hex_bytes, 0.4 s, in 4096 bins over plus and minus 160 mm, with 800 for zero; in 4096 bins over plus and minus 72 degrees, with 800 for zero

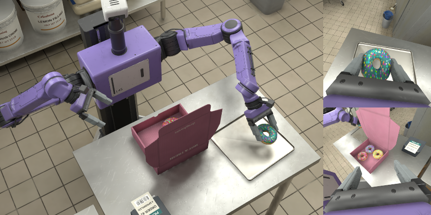R -238 1267 883, 76 63 -14, -17 -1 -99, 94. L 400 1453 902, 41 69 -60, -83 1 -56, 75. Base. Camera 2440, -2 81 58, 100 2 0

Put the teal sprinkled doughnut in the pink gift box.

8008008008008008000005D3A904C979678189333C800800800
